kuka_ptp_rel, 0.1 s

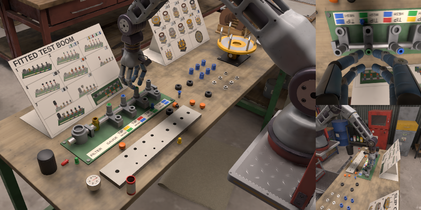R joints 1 53 86 0 41 -91, 868 -15 902, 0 0 -100, 1 100 0, 18, tips 18 -17 146, 18 17 146, -18 15 145, -18 -15 145. Torso joints 504. Base. Camera 162 734 1576, 48 -63 -61, -78 -63 3

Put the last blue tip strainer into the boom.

PTP_REL {A1 0.95, A2 -1.18, A3 1.50, A4 0.00, A5 -0.31, A6 -0.95}
GRIP(24.2)
